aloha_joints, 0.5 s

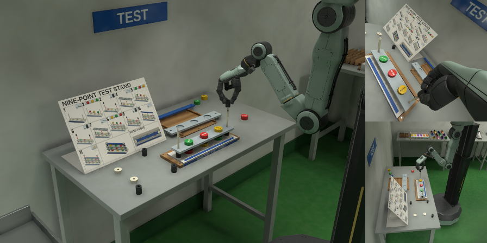R joints 19 -3 142 10 -103 -11, 459 -75 192, 0 0 -100, 100 -4 0, 11, tips 20 41 148, 30 72 149, 8 71 149, -13 51 67. Torso joints 705. Base. Camera 25 1521 863, 34 -84 -43, -93 -38 0
[0.337, -0.051, 2.472, 0.182, -1.797, -0.197, 0.10, 0.020, 0.041, 0.148, 0.030, 0.072, 0.149, 0.008, 0.071, 0.149, -0.013, 0.051, 0.067, 0.705, 0.000, 0.000, 0.000]

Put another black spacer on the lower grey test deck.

[0.339, -0.087, 2.471, 0.180, -1.740, -0.209, 0.00, 0.021, 0.054, 0.144, 0.029, 0.064, 0.147, 0.008, 0.065, 0.147, -0.013, 0.051, 0.067, 0.705, 0.000, 0.000, 0.000]
